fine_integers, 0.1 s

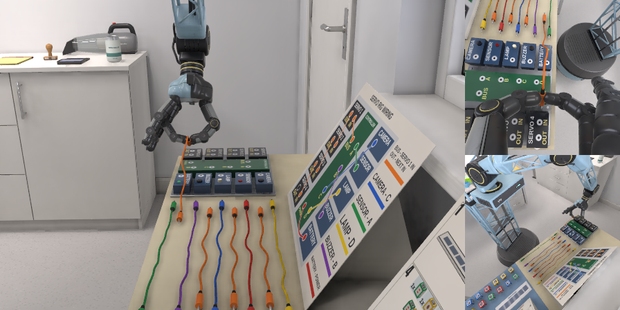R 614 295 82, -21 -48 -85, -95 32 5, 3, tips 0 -14 157, 30 100 174, 0 12 159, -30 98 175. Base. Camera 339 -862 463, 30 89 -33, 95 -33 -2
61365,29475,8176,15521,-21311,3809,266,0,-1427,15665,3034,9976,17428,0,1169,15877,-3034,9788,17538,0,0,0

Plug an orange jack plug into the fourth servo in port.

61562,30023,6309,15141,-20955,4276,0,0,139,14581,3034,9676,17536,0,-1445,14129,-3034,9794,17534,-8,0,1
